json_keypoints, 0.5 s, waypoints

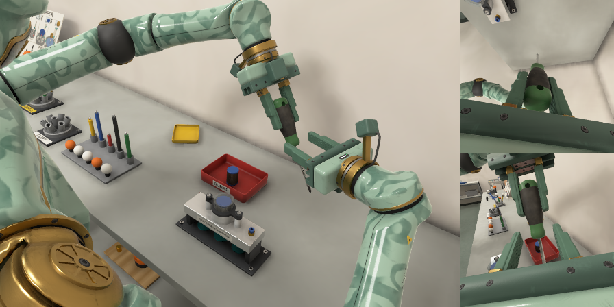R 553 -158 273, 21 97 -12, 97 -19 16, 50. L 558 -104 300, 1 -59 -80, 97 -20 16, 32. Base. Camera 80 -455 614, 57 60 -57, 75 -66 5
{"right": {"points": [527.6, -274.0, 287.1, 518.8, -150.9, 267.1, 586.5, -164.1, 278.1]}, "left": {"points": [556.5, -32.8, 396.4, 583.2, -109.1, 304.0, 533.3, -99.0, 295.6]}, "base": [0.0, 0.0, 0.000]}

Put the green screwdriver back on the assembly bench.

{"right": {"points": [533.2, -247.6, 283.1, 524.9, -124.5, 263.1, 592.5, -138.0, 274.0]}, "left": {"points": [556.1, -32.5, 396.5, 578.0, -107.9, 303.4, 537.8, -99.8, 296.7]}, "base": [0.2, -0.6, 0.000]}
